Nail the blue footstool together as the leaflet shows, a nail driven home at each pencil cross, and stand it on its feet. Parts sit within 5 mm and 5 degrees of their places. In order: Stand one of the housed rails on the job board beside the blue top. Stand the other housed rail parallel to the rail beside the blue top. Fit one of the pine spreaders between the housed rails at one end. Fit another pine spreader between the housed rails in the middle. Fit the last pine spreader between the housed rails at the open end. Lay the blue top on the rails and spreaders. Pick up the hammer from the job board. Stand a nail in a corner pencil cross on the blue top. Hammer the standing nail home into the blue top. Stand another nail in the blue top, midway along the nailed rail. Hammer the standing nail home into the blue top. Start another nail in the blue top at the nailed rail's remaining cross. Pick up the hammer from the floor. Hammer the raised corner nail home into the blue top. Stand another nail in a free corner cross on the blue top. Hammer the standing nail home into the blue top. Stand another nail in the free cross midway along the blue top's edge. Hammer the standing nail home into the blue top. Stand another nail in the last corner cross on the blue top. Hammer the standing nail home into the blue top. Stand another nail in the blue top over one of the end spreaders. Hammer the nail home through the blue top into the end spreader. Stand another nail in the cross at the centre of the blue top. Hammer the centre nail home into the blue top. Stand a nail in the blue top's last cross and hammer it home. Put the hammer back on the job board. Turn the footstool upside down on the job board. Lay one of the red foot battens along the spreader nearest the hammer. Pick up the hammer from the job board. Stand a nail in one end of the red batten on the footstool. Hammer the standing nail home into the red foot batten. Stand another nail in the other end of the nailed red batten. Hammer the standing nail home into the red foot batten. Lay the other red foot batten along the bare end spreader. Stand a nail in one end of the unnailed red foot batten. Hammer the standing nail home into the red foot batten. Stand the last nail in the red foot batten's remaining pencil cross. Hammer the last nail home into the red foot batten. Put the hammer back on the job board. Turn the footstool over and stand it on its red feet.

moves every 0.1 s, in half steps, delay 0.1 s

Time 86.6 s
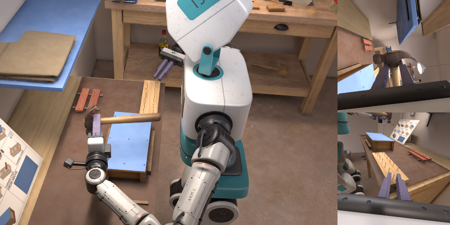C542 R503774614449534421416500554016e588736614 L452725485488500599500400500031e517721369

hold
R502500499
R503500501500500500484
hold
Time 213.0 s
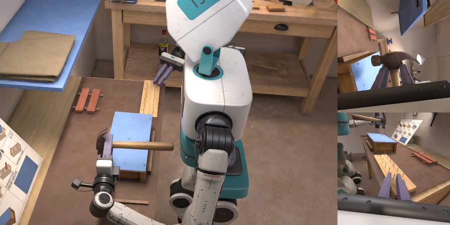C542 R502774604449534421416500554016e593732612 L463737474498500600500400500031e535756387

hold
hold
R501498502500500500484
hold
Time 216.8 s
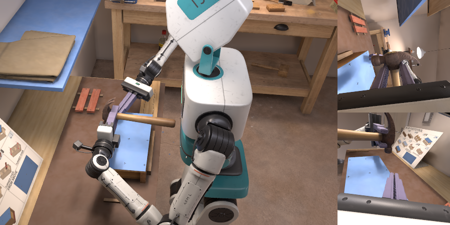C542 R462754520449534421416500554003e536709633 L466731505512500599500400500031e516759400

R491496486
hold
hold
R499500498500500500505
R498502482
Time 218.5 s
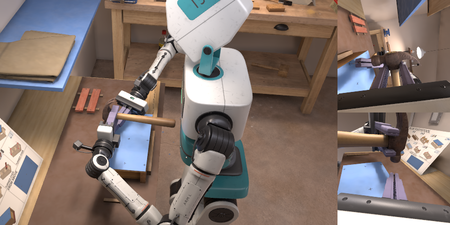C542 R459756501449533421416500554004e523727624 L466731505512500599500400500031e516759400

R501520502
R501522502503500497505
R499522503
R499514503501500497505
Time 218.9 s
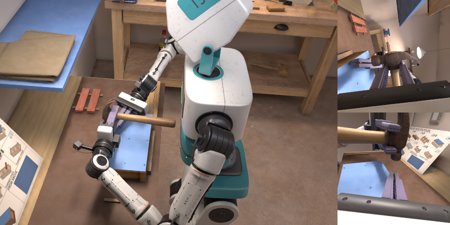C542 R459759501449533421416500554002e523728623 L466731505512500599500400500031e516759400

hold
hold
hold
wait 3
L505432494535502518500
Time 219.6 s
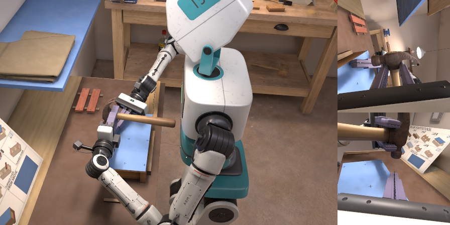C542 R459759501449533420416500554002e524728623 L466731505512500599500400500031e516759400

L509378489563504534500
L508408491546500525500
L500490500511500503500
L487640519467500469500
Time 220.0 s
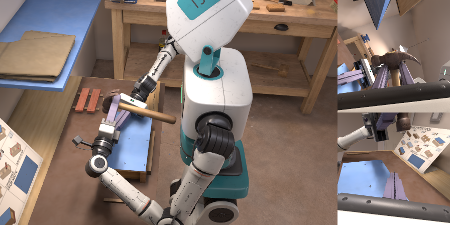C542 R459759501449533420416500554002e524728623 L467715503515474595515405472031e518765409

L482730529440500450500
L497546505488500489500
L512314477546500540500
L516314478544500540500
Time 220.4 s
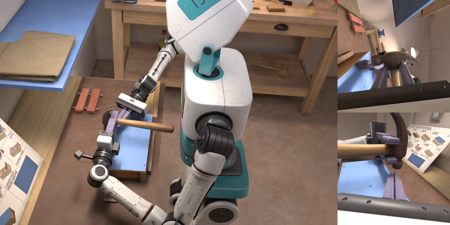C542 R459760501449534421416501554002e524728623 L466723504514479597509403477031e520765409

L508452493512500511500
R499506503502502499500 L486636517467500469500
L480730529442500449500e522488457
L497548505490500488500e508496487
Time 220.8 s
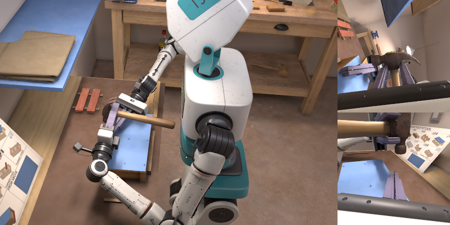C542 R459760501449533421416500554002e524728623 L465741507513493599496400493031e521764405

L514326477541498537500
L509382482511500522500
L496548499459500484500
L490586501462498479500
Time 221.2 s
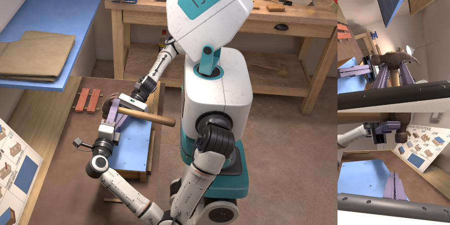C542 R459760502449534421416500554002e524728623 L466728504513494599504400493031e517760402

L496534499485498492500
hold
hold
L508430498534504514500
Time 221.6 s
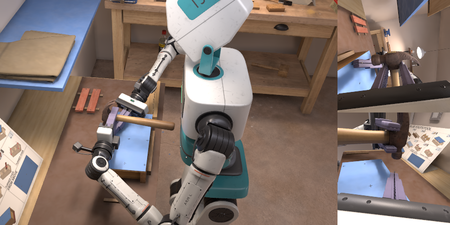C542 R459760502449534421416500554002e524728623 L466732504512500599500400500031e517759400

L515374493563504526500
L510408493548502518500
L500492500511500501500
L485640519464500467500
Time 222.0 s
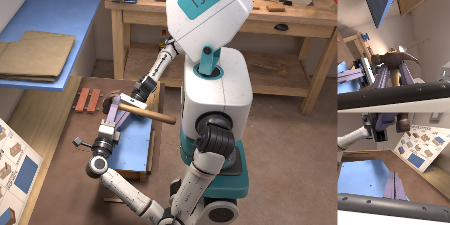C542 R459760502449534421416500554002e524728623 L467717503515474595511405472031e519765409

L482728529440500450500
L497548505488500489500
L514320479546500538500
L516316478546500538500
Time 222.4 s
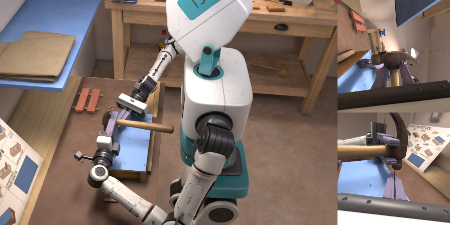C542 R459760502449534421416500554002e524728623 L466724505514479597505403478031e520765408

L508452491512500511500e492498502
L488636516468500470500e518494469
L480730529443500451500e519490460
L497546505491500490500
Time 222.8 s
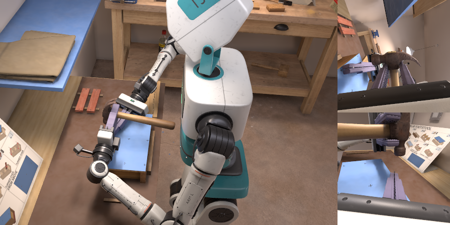C542 R459760502449534421416500554002e524728623 L465742507512492599492401493031e521764405

R500502500500500500505 L512328477539498538500
L507382483512500525500
L497544499462500491500
L490580501463498482500
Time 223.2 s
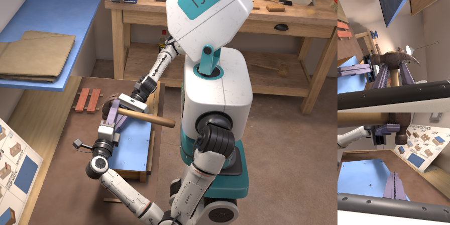C542 R459760502449534421416500554002e524728623 L466729504513493599503400493031e517761402

L496530499
L500502500496500499500
L500498500
hold
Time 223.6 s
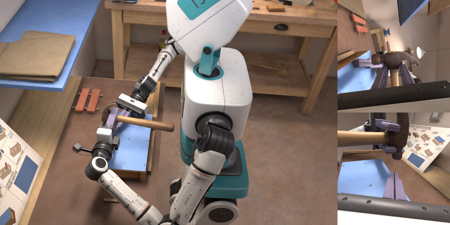C542 R459760502449534421416500554002e524728623 L466733504513500599500400500031e517759400

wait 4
L500500500
hold
hold
hold
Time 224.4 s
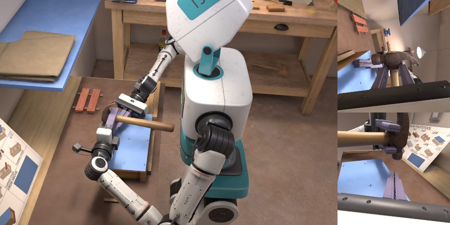C542 R459760502449534421416500554002e524728623 L466733504513500599499400500031e517759400

R500500500502500499512
hold
hold
R500500500
R505496509
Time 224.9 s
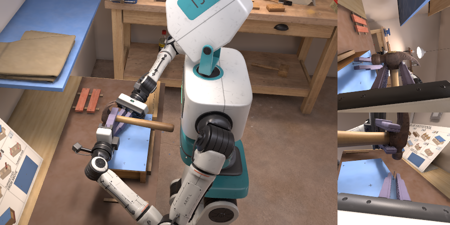C542 R459760502449535421416500554014e524728623 L465733504513500599499400500031e517759400

R516490524
R527486533500496500500
R532486534500488500500
R529490524500482500500
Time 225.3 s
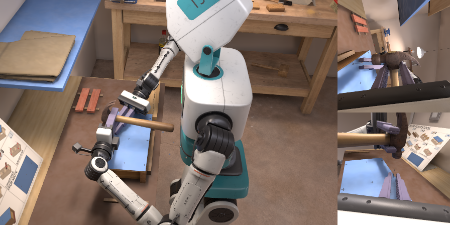C542 R463758507451535420415500552014e529719628 L466733504513500599500400500031e517759400

R521496512500484500500
R513498507500486500500
R513500502498484501500
R512500505500486500500
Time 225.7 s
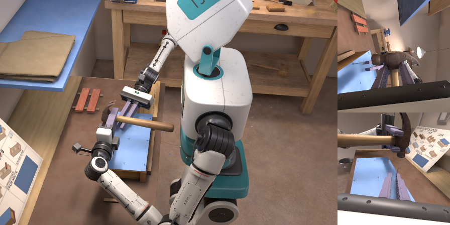C542 R467757510461534415409500542014e526707630 L465733504513500599500400500031e517759400

R513502507500486500500
R513506508502484499500
R511514507502488499500
R505522503
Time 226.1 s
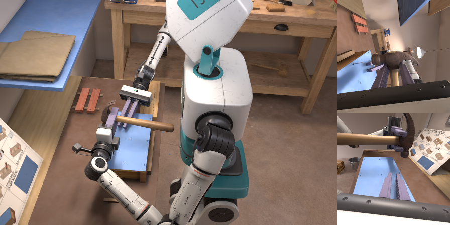C542 R470758512470534411405500532014e521697629 L465733504513500599499400500031e517759400

R502522499
R500516500
R501514502
R499514503
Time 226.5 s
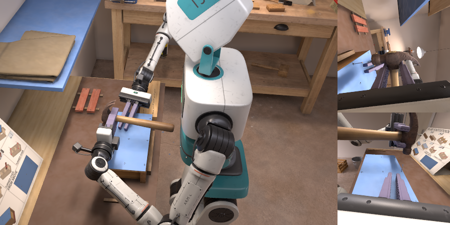C542 R471761511471533410405500530014e520699629 L466733504513500599500400500031e517759400

L500498500
hold
hold
L499498498500508500500
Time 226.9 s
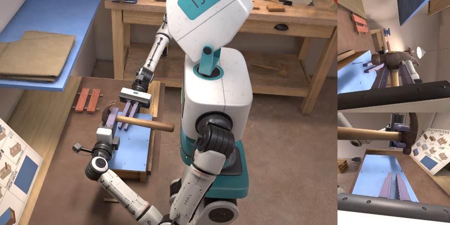C542 R470761511471533410405500530014e520700629 L466733504513500599500400500031e517759400

L499500498500516500500
L499502498501526502500
L501502496500532500500
L500500494500534500500
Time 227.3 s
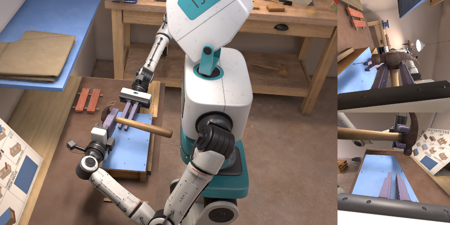C542 R470761511471533410405500531014e520700629 L466734503531500595500400500031e508757405

L500502494500534500500
L500502494500534500500
L499502492500534500500
L499502492500534500500
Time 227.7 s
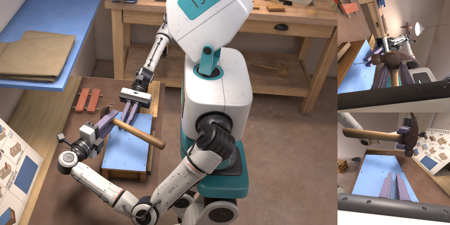C542 R470761511471533410405500531014e520700629 L466734502555499583500400499031e495751414

L498502492500534500500
L498500492500528500500
L498500494498520501500
L501500497498512501500
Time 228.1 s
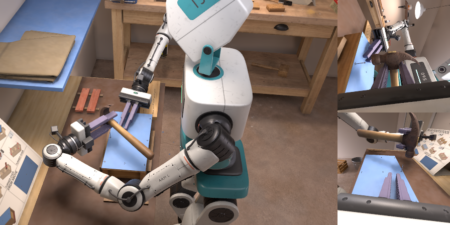C542 R470761511471533410405500531014e520700629 L466735500572499570500400499031e486744424

L500500500
hold
hold
hold
hold
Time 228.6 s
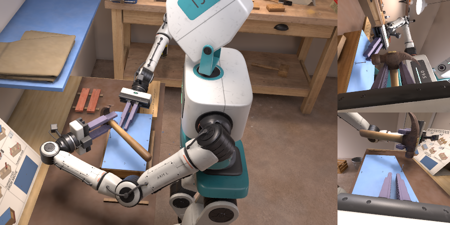C542 R470761511471533410405500531014e520700629 L466735500573500568500400500031e485743425

L503420497534502487500
L506354492561502474500e510520526
L504390492545502482500
L502486499508502493500
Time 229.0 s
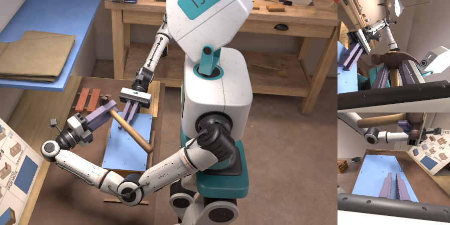C542 R470761511471533410405500531014e520700629 L467715499572473563489405472031e487746428

L501640523455500497500
L504732532424500499500
L501550504485500499500e504502492
L495316477557498501500e493492504
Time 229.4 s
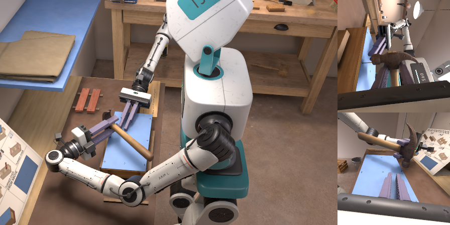C542 R470761511471533410405500531014e520700629 L467739502572487568486401496031e488747427

L493316473558500503500e492492509
L501450489517502501500e497498505
L502636520457500497500e509508489
L506730532424500499500e508506485
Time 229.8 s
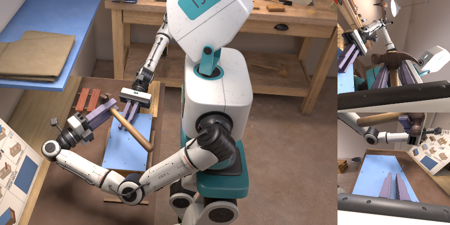C542 R470761511471533410405500531014e520700629 L467728501572482567488402486030e487746427

L501550504485500499500e505504494
L494320475557500501500e495496510
L493318473558500503500e491490511
L501452491517500501500
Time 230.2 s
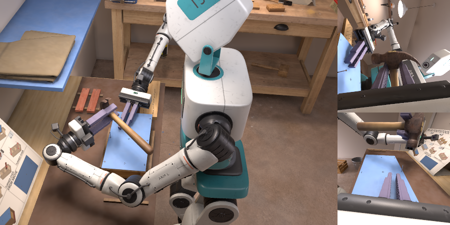C542 R471761511471533410405500531014e520700629 L467717499573475564489404474031e487746428

L500636521457500497500
L504730532424500497500
L501548504485500499500e503502495
L495320477558498503500e493494504
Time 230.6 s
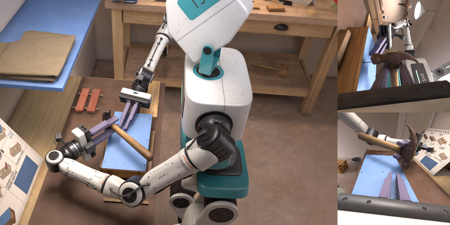C542 R470761511471533410405500531014e520700629 L468739502572489568487401498030e488747427

L494318475558500503500e490492509
L501452489516502499500
L500636521457500497500
L504730532424500499500
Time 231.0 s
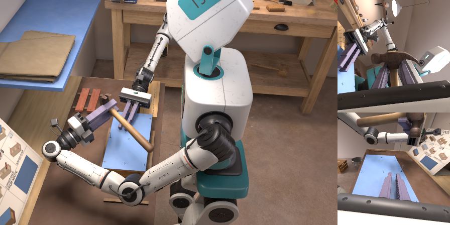C542 R471761511471533410405500530014e520700629 L467729501572483567488401488030e487747427

L501548504485500499500e503502495
L495330477554500504500e494490500
L491388480528500516500
L492554496470500524500
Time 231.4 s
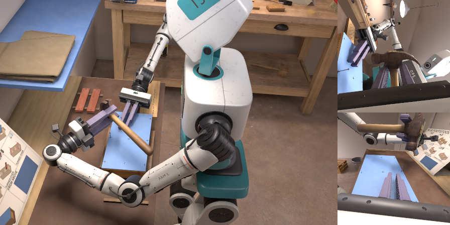C542 R471761511471533410405500531014e520700629 L467724500573485566494401484031e486745426

L492590501465498515500
hold
hold
hold
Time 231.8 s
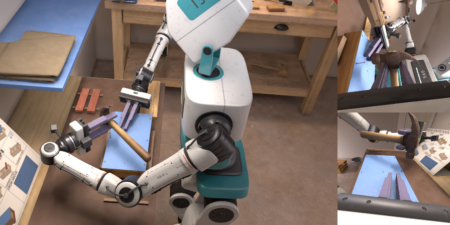C542 R470761511471533410405500531014e520700629 L466735500573500568500400500031e485743425

L498430501531502480500
L499372498556504463500
L499404496542502474500
L500490500507500489500
